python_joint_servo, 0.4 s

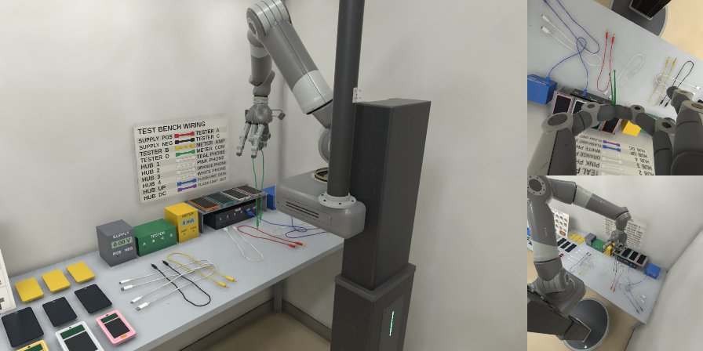R joints -41 31 -69 112 -123 -76 47, 513 -98 387, -3 7 -100, -35 93 7, 0, tips 0 -12 158, 30 94 176, 0 7 161, -30 100 175. Torso joints 878. Base. Camera -559 854 721, 71 -64 -30, -67 -74 1
arm.servo_j([-0.719, 0.537, -1.204, 1.959, -2.154, -1.319, 0.822])
arm.gripper.move(0.000)
arm.move_thumb(0.000, -0.012, 0.158)
arm.move_index(0.030, 0.094, 0.176)
arm.move_middle(0.000, 0.007, 0.161)
arm.move_ring(-0.030, 0.100, 0.175)
torso.move(0.878)
base.move(0.000, 0.000, 0.000)

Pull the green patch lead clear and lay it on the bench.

arm.servo_j([-0.713, 0.530, -1.211, 1.938, -2.159, -1.348, 0.837])
arm.move_thumb(0.000, 0.001, 0.149)
arm.move_index(0.030, 0.095, 0.177)
arm.move_middle(0.000, -0.016, 0.145)
